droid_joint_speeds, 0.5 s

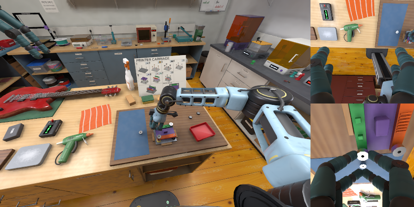R joints 87 40 -98 106 -90 65 71, 450 -62 954, 3 28 -96, -100 10 0, 14, tips 19 -14 130, 19 16 131, -19 6 127, -19 -6 127. L joints 154 30 -139 59 -42 111 -75, 476 304 1351, 0 0 -100, 0 -100 0, 112, tips 19 66 131, 19 -66 131, -19 -66 131, -19 66 131. Torso joints 746. Base. Head -10 45. Camera 134 -13 1448, 69 -12 -71, -17 -98 0

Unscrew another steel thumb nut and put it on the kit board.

[0.01, -0.34, 0.02, -0.45, 0.29, 0.60, -2.27, 1.00, 0.000, 0.000, 0.000, 0.000, 0.000, 0.000, 0.000, 0.000, 0.000, 0.000, 0.000, 0.000, 0.00, -0.01, 0.00, -0.02, 0.00, 0.01, -0.01, 0.00, 0.000, 0.000, 0.000, 0.000, 0.000, 0.000, 0.000, 0.000, 0.000, 0.000, 0.000, 0.000, -0.003, 0.000, 0.000, 0.000, 0.00, 0.00]
